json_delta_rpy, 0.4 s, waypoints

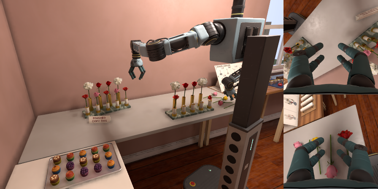R 187 -383 886, 10 -67 -74, -87 30 -40, 32, tips 19 -24 131, 19 24 131, -19 24 131, -19 -24 131. L 491 398 1135, 0 0 -100, 81 59 0, 35, tips 18 25 131, 19 -26 131, -19 -25 131, -19 26 131. Base. Camera -483 1040 1442, 77 -53 -35, -58 -81 -3

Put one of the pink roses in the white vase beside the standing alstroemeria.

{"right": {"position": {"x": 6.7, "y": 0.9, "z": -15.4}, "rotation": {"roll": -0.1, "pitch": 0.1, "yaw": 1.0}, "grip": 0.20, "thumb": {"thumb_x": 0.0, "thumb_y": 5.0, "thumb_z": 0.0}, "index": {"index_x": 0.0, "index_y": -6.0, "index_z": -1.0}, "middle": {"middle_x": 0.0, "middle_y": -5.0, "middle_z": 0.0}, "ring": {"ring_x": 0.0, "ring_y": 4.0, "ring_z": 0.0}}, "left": {"position": {"x": 0.0, "y": 0.2, "z": -0.1}, "rotation": {"roll": 0.0, "pitch": -0.1, "yaw": 0.0}, "thumb": {"thumb_x": -0.3, "thumb_y": 0.8, "thumb_z": 0.2}, "index": {"index_x": 0.0, "index_y": -0.1, "index_z": -0.1}, "middle": {"middle_x": 0.0, "middle_y": 0.2, "middle_z": 0.0}, "ring": {"ring_x": 0.0, "ring_y": -0.1, "ring_z": 0.1}}, "base": {"forward": 0.1, "left": 0.0, "turn_left": 0.0}}
